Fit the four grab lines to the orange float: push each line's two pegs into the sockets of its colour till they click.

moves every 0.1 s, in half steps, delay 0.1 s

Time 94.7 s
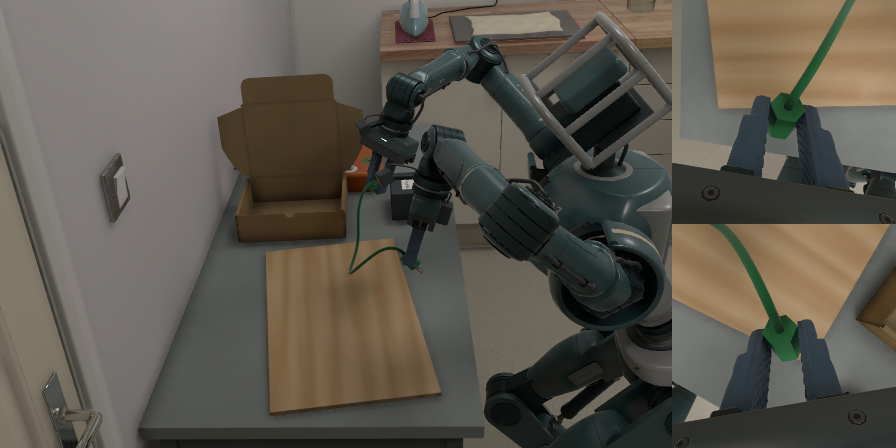C529 R506684612469595498430478568022e571637671 L517684540470594486519520596022e548630474

B501479477
B501473472
B501469468
B501467466
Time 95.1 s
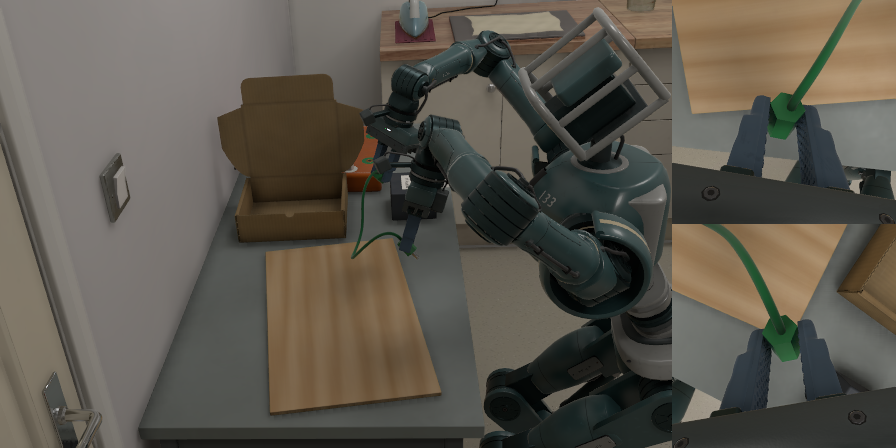C529 R511684627469595500434478572022e579637682 L517684555469594488525520595022e543630487

B501466464
B502466463
B502467464
B501469467
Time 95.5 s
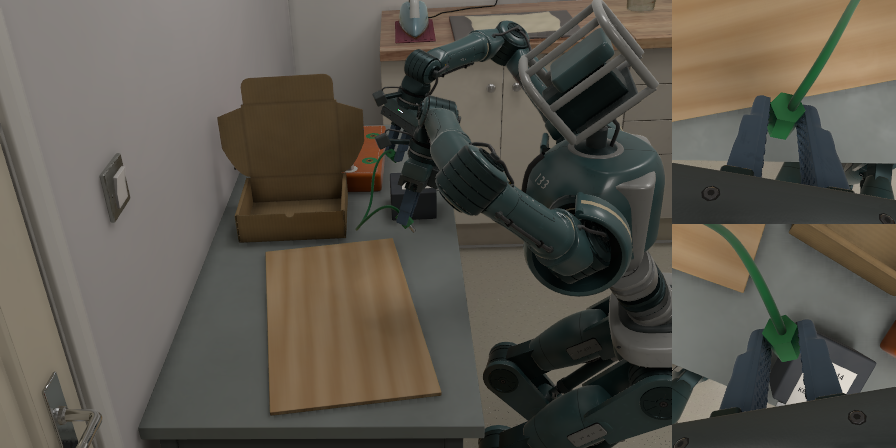C529 R520684653469595504442478579022e594637700 L518684580468594491535521591022e537630510

B501473471
B501478476
B501483482
B500489489
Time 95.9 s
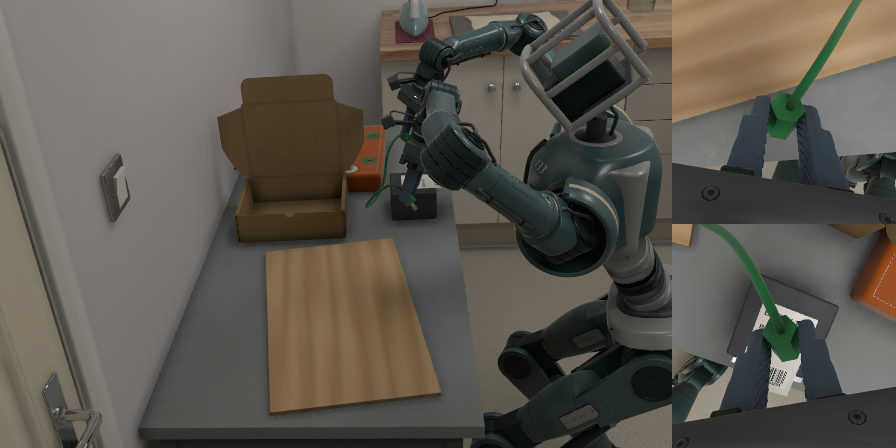C529 R530684673469595506450478584022e608637713 L522684601467594494543521588022e534630529

B500495495
B502496496
B505491490
B508484481
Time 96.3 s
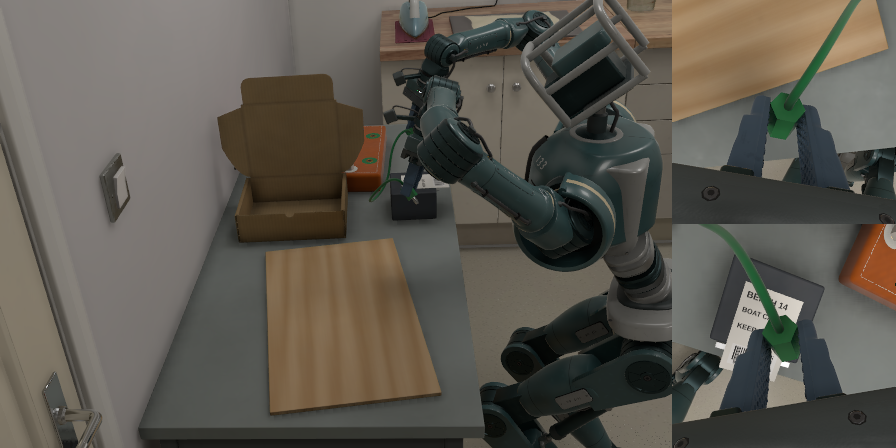C529 R533684678470595507452478585022e612637717 L523684606467594495545520587022e534630534

B510477473
B512472468
B514468464
B515466462
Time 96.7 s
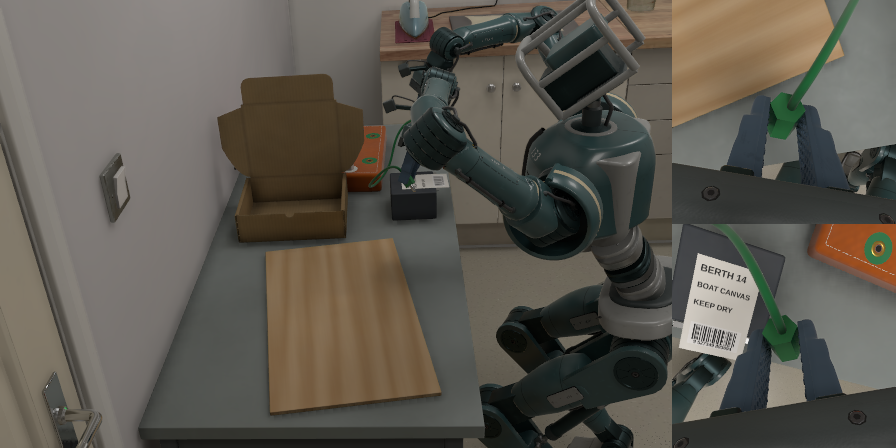C529 R538684692470595509457478588022e620637727 L524684621467594497551520584022e529630551

B515465461
B515467462
B514469465
R499500498 B512473469
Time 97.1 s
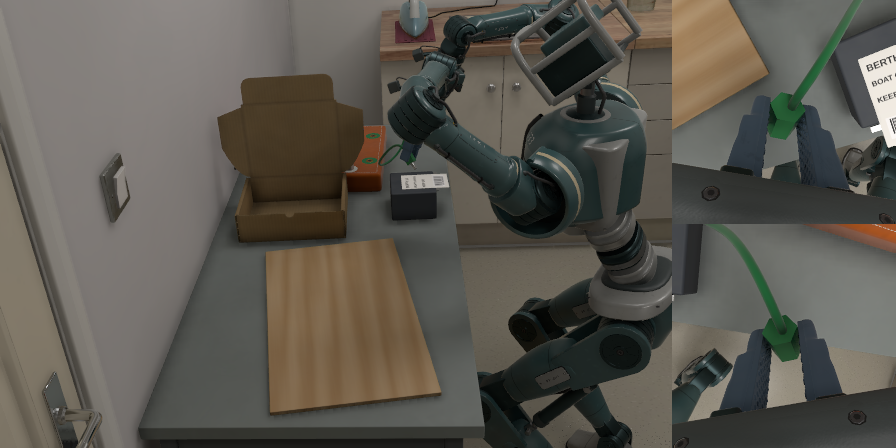C529 R552684721472595513469478593022e636637743 L528684652466594501561521576022e525630579

B510478475
B507484482
B504491489
hold
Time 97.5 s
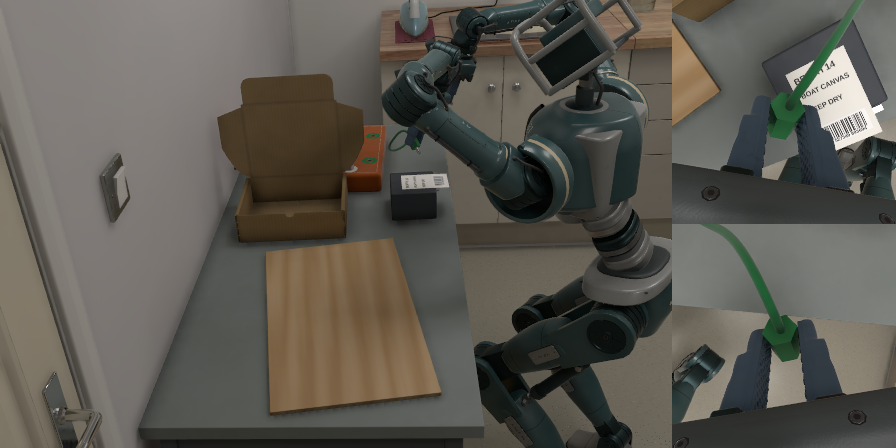C529 R561684737473595515476479595022e647637753 L533684670467594504567521571022e524630598

hold
hold
hold
hold
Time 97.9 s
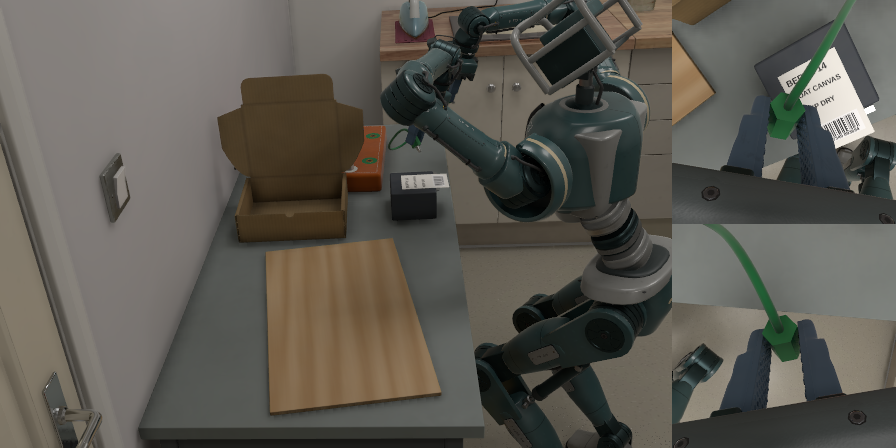C529 R562684738473595515477478595022e648637753 L533684671467594504567520571022e524630599

hold
hold
hold
R473502510498504508500 L494502529506496506500
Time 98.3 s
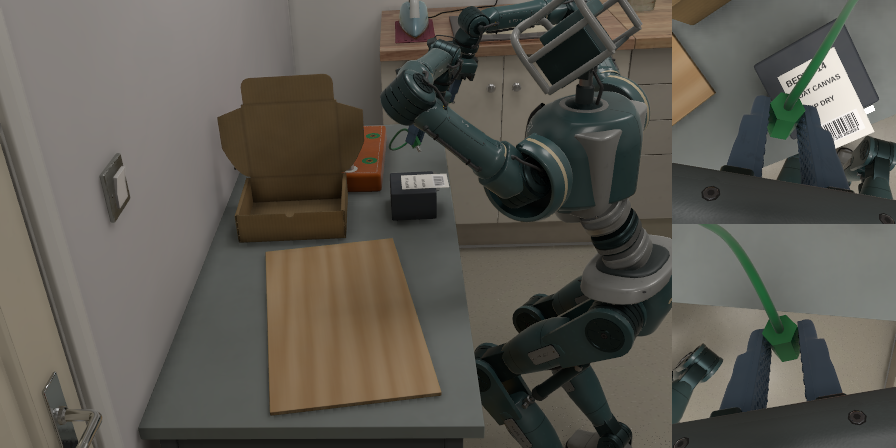C529 R562684738473595515477478595022e648637753 L533684671467594504567521571022e524630599

R440506520496508517500 L488504561512492512500
R414512536493512523500 L476508587517488516500
R401514544492514529500 L465510599521486520500
R398518551492514533500 L455514603524486523500
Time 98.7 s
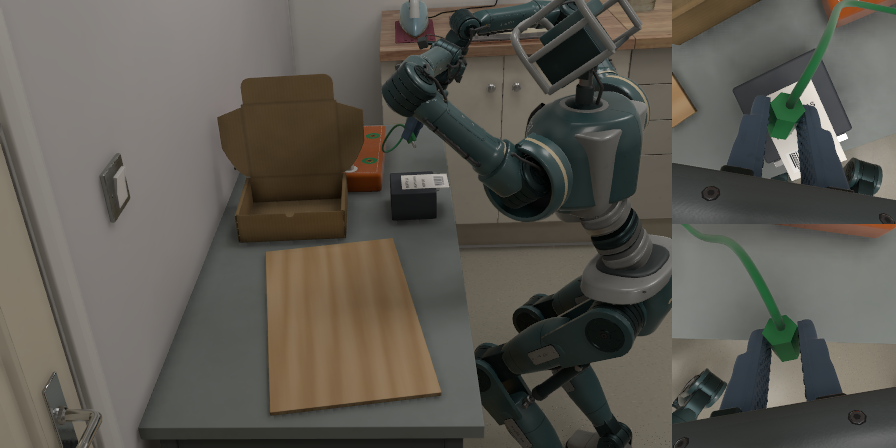C529 R554685741466593514482479596022e643640754 L531685680461592508563520575022e525629608

R401522556492516533500e463530509 L449520601524486523500e518500576
R403528560490516534500e465532508 L445526597524484523500
R408530561491516536500 L441528592525484525500
R419536559491518536500 L442534582525484525500
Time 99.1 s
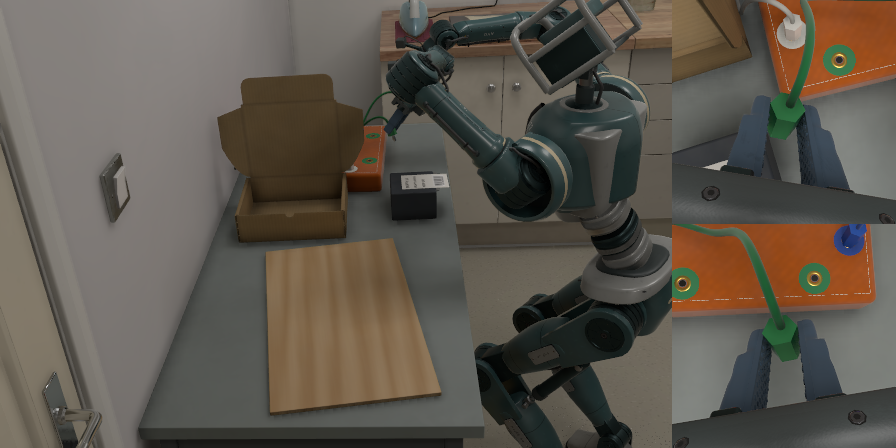C529 R530691754445583513500484599022e634647756 L520689705444581518549516586022e528629625

R427538554491518536500 L447538570525484525500
R441542545491518536500 L452542555526484527500
R456546536491516536500 L462544542525484525500
R476542522493514530500 L476540526521488520500
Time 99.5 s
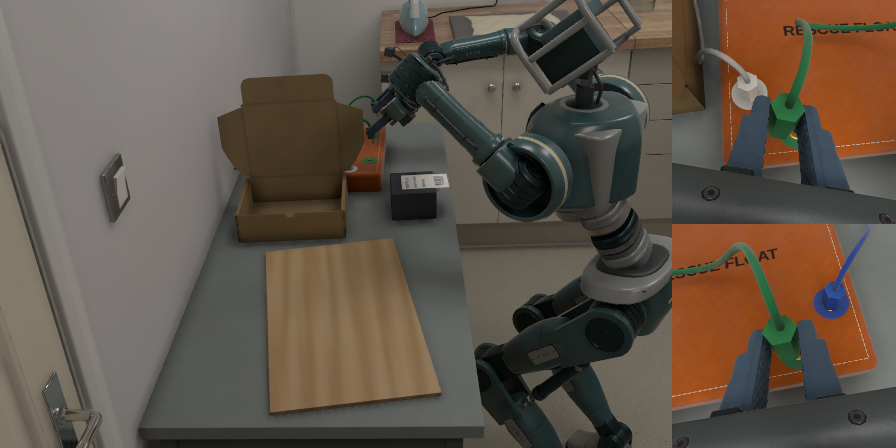C529 R515698764430569516514492599022e628656758 L509696719429567522538509592022e531635639

R489532509493510523500 L488532512517490516500
R496516500 L497516502511494510500
L500506500
L499500498
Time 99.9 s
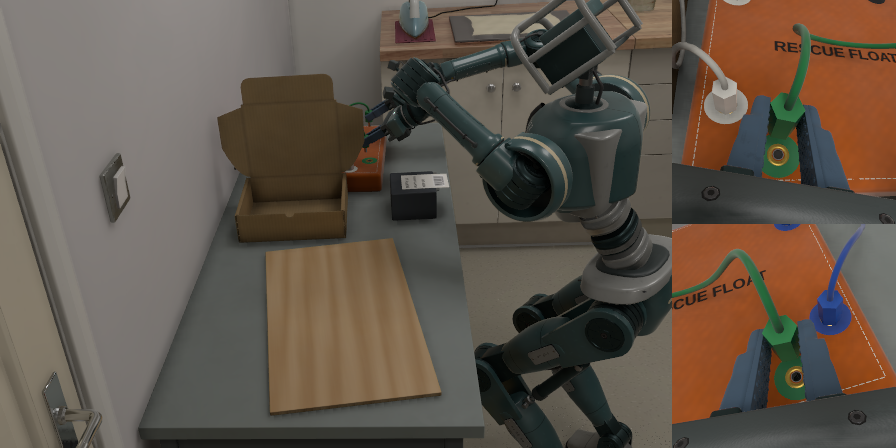C529 R510706768419555520524501597022e629662760 L505704724419553524529500596022e532639646

hold
hold
hold
R500500500 L499500498
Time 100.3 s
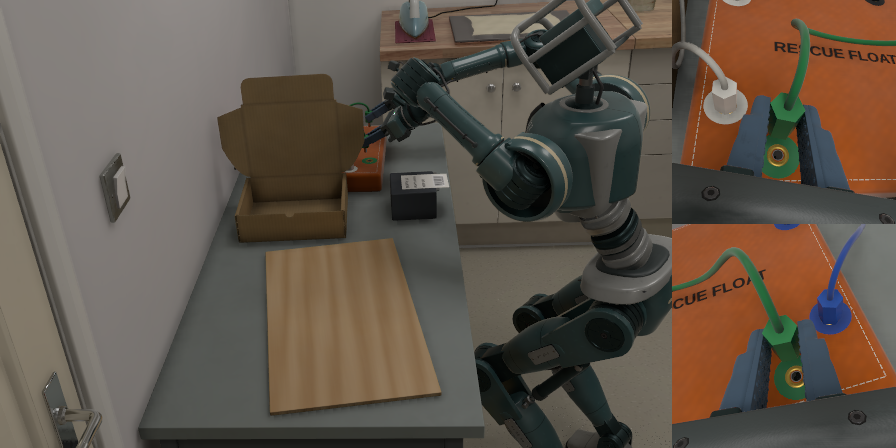C529 R510706768419555520524501597022e629662760 L505704724419553524528500596022e532639646

hold
L499500498
hold
hold
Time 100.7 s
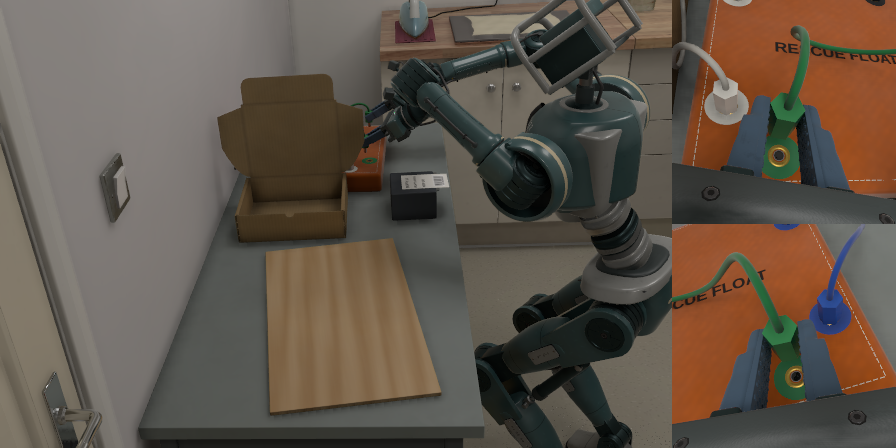C529 R510706768419555520524501597022e629662760 L504704724419553524528500596022e532639646

hold
hold
hold
R507510496 L508510505498500501500
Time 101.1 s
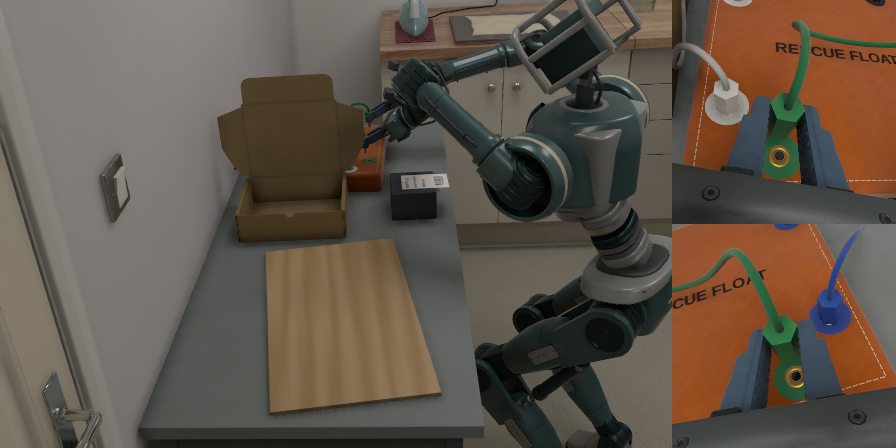C529 R510706768419555520524501597022e629662760 L504704723419553524528500596022e532639646

R515520493499500503500 L517520508
R512524497 L514522508
R505520497e501504502 L508520505e507506512
R501518497 L501518502
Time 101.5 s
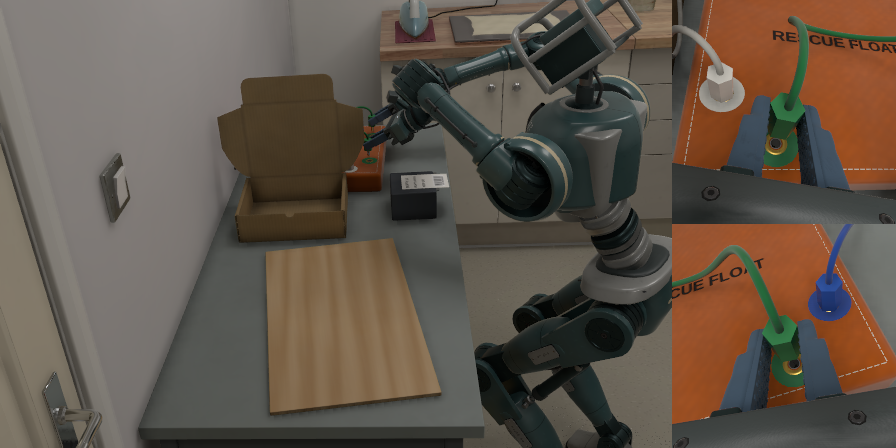C529 R512710768418554520524501597022e631664761 L507707725418552524528501596022e533641649

R500516500 L500516500
R500520500499502498500 L500520500
R500526500 L502526499499500498500e487522506
R501536502500502496500 L502528499e478532502
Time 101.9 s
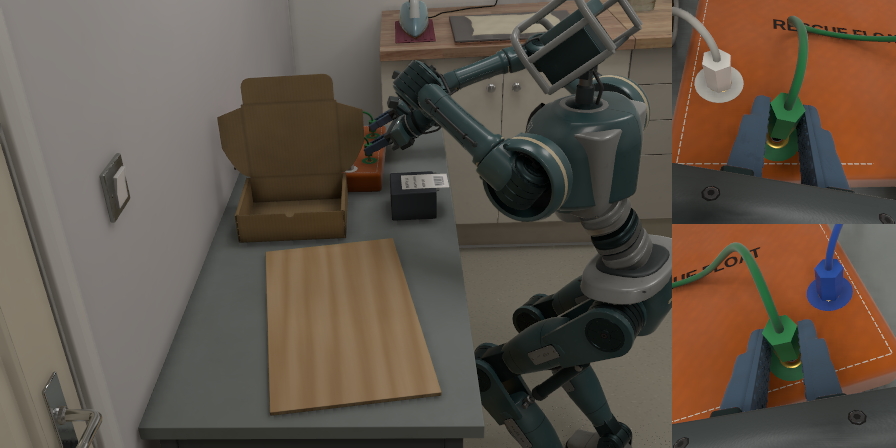C529 R512714767419555520525501597022e630665761 L507711725418552524528500596022e533643651

R504550502498502492500 L501532497498500497500
R506564506496502490500 L501536497496500493500
R507580507496504486500 L501540497495500491500
R507576507 L501542497494500490500
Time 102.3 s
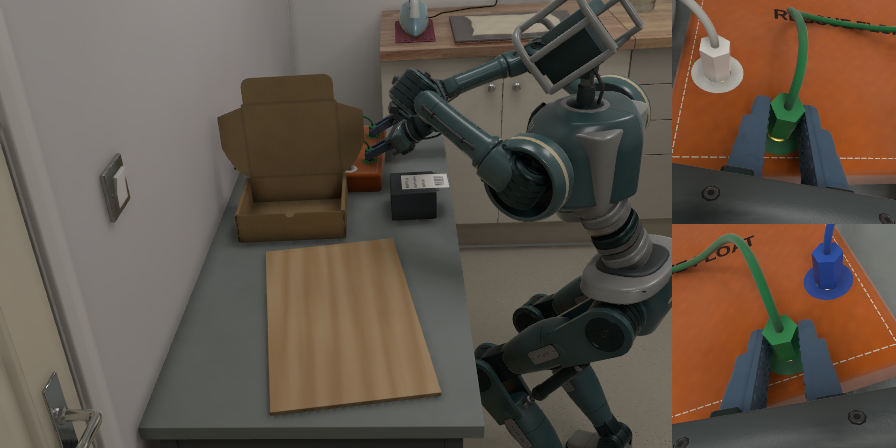C529 R512717767418554521525501597022e629668762 L507714725418552525528500596022e531647651

L501540497
R506554506494502487500 L501550494492500486500
R502540503496500490500 L501560494491500485500
R501528502498500492500e498492497 L501560494
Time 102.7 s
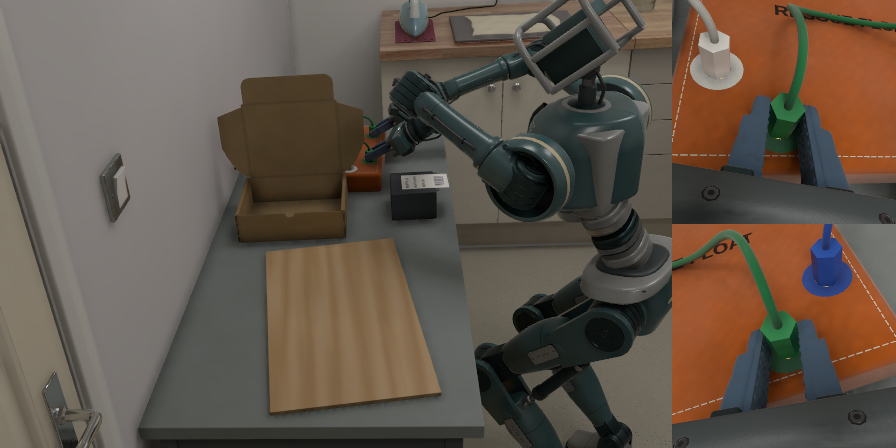C529 R513718768419554522526500597022e629670762 L507715725418552525529500596022e530648651

R501518502497500495500 L500546496
R500512500 L500528496495500491500
R500510500497498495500 L499506498498500497500
R500508500498498497500 L499502498497500499500
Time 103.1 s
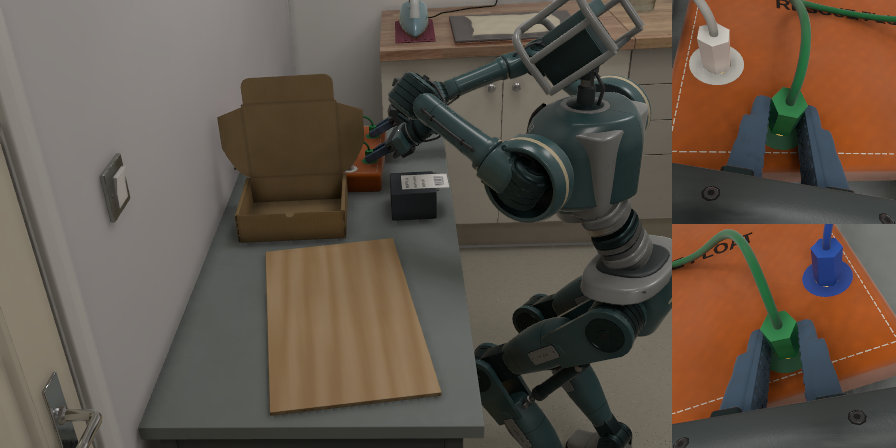C529 R512718768419554521526500597021e629668761 L507716725419553524529500596022e530649651

hold
hold
R502504499500500500500 L500500500
R502500499500500500521 L500498500500500500521
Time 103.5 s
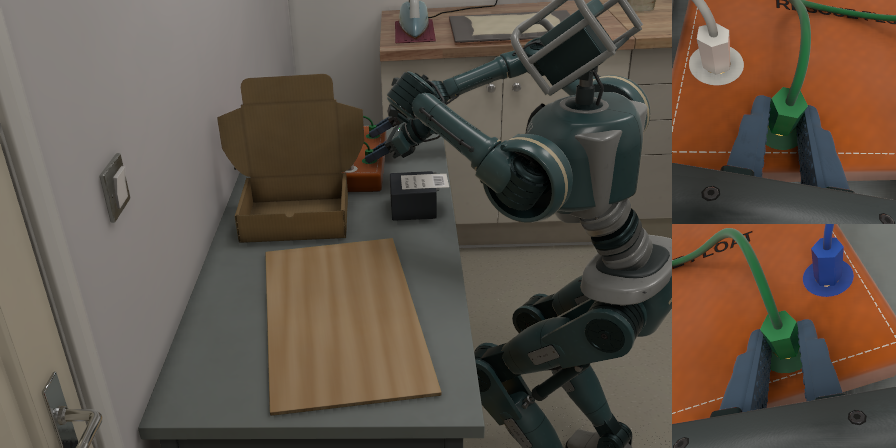C529 R512718768419555521525500597021e629668761 L507716725419553524529500596022e530648651

L500500500
R500500500
hold
R502498499 L503500498
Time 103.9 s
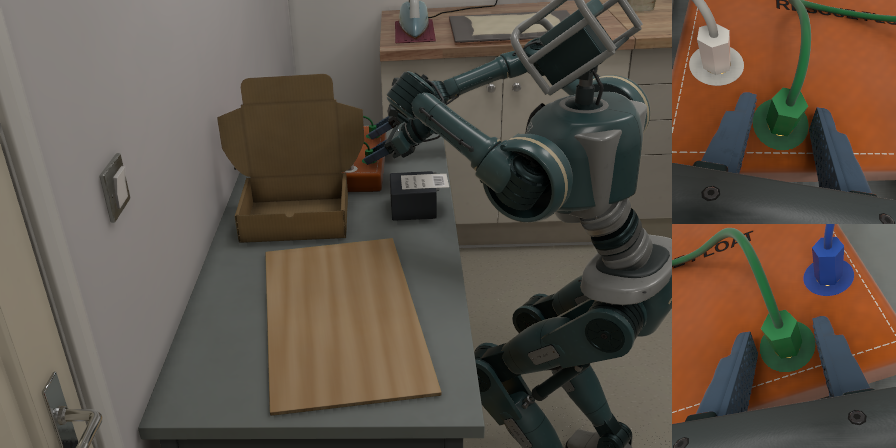C529 R513718767419555521525500597042e629668762 L507716725419553524529500596043e530648651

R518488496 L517490494
R537474491 L534474491
R555454487 L550456486e520464495
R567438483 L555442483e524456490
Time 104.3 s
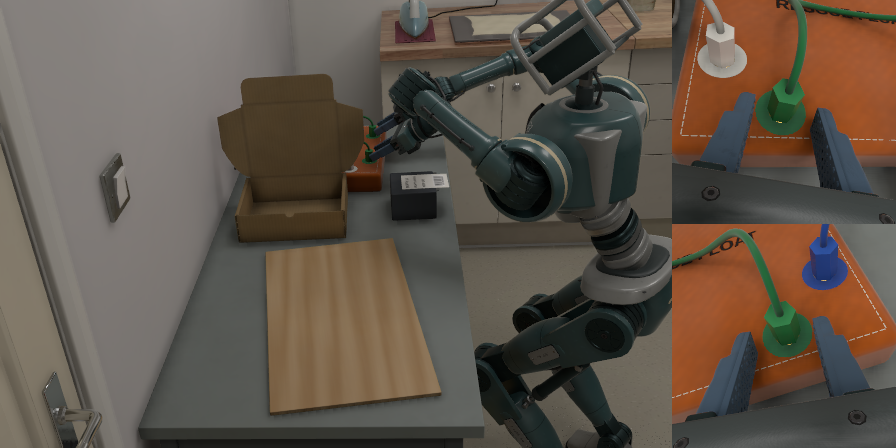C529 R518714766419555521525500597042e634666763 L512712723419553524529500596043e531646651

R568426482 L553434484e524456485
R567424483 L547434485
R561420484 L540432489
R556418484e559462490 L534432491
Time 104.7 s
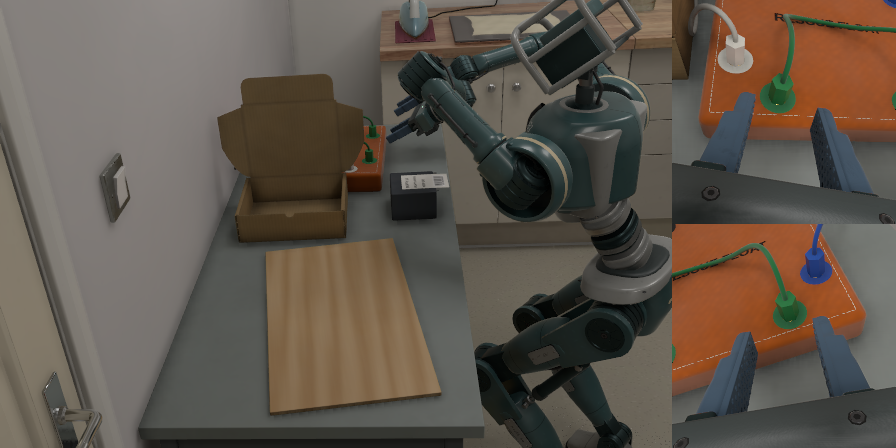C529 R533698762419554521525500597042e649659764 L524698720419553524529500596043e536637648

R544428487 L525440492
R533444492 L516454495
R517470497 L506476499
hold
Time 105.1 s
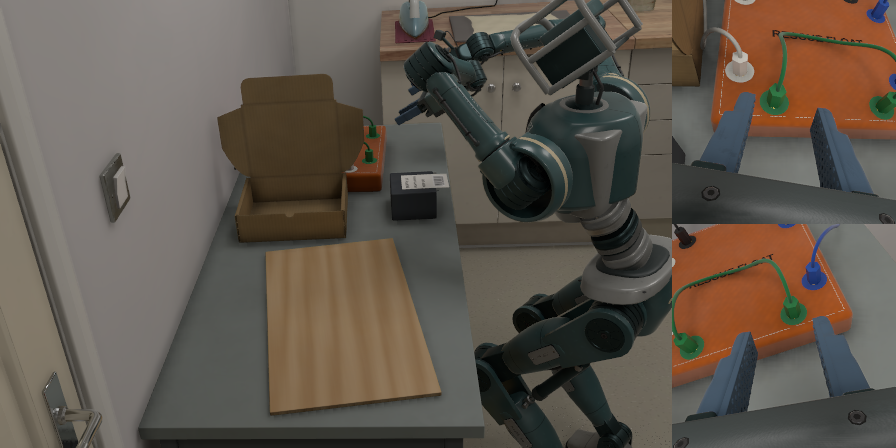C529 R541683760419555521525500597042e659653762 L529686719419553524529500596043e539631644

L500500500
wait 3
L500502500
hold
hold
L501502502
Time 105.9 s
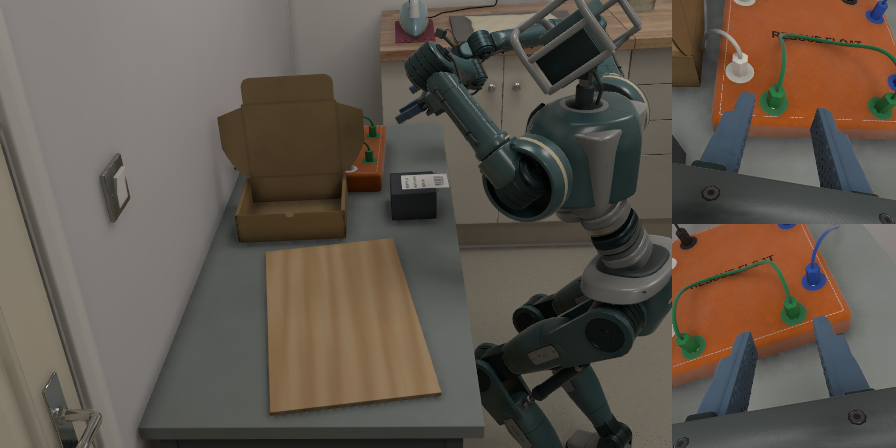C529 R542683760419555521525500597042e660653762 L529686718419553524529500596043e539630644

R502500499
hold
hold
hold
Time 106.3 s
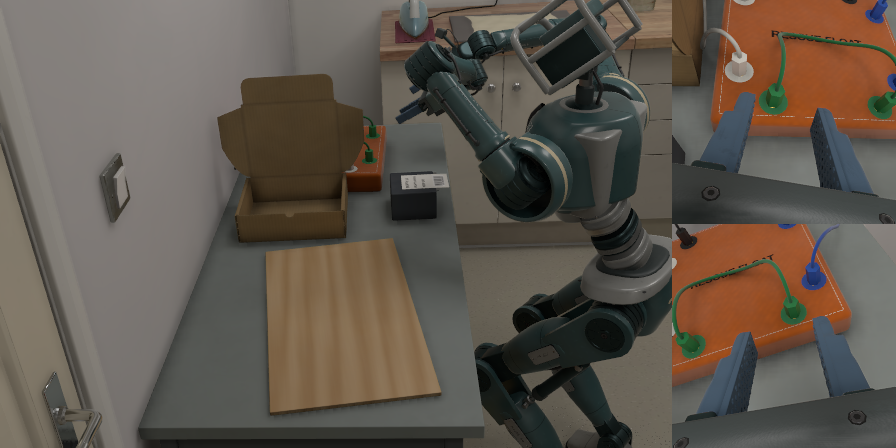C529 R542683760419555521525500597042e660653762 L529687719419553524529500596043e539630644

hold
hold
hold
hold
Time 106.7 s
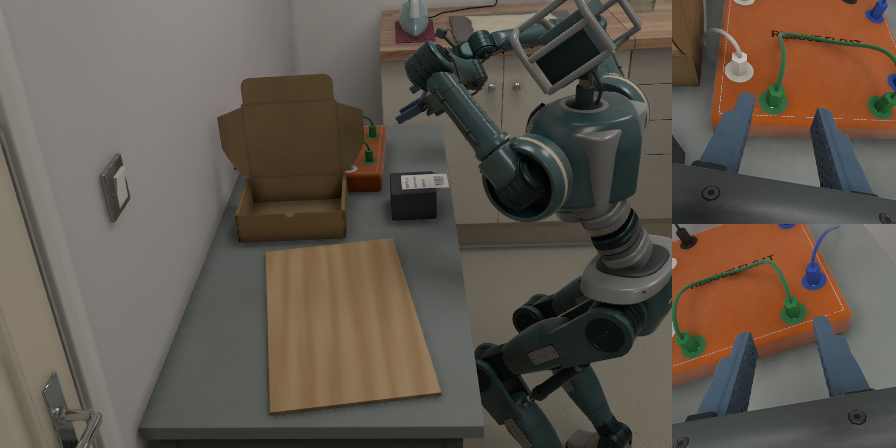C529 R542683760419555521525500597042e660653762 L529687719419553524529500596043e539630644

hold
hold
hold
hold
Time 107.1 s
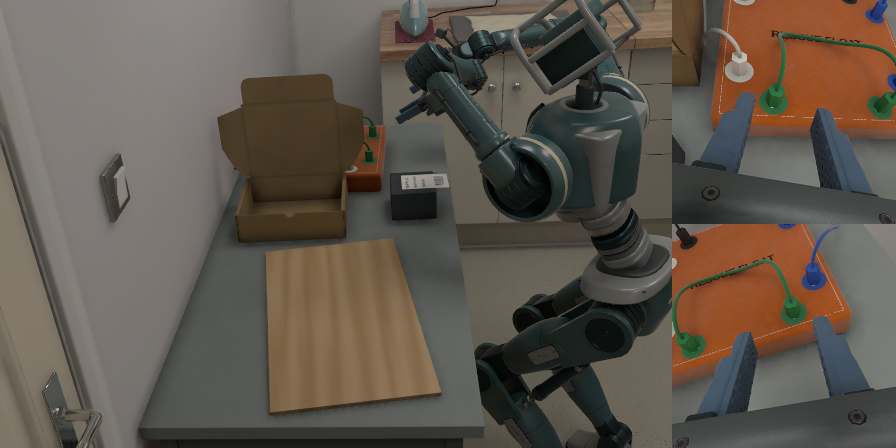C529 R542683760419555521525500597042e660653762 L529687719419553524529500596043e539630644

done
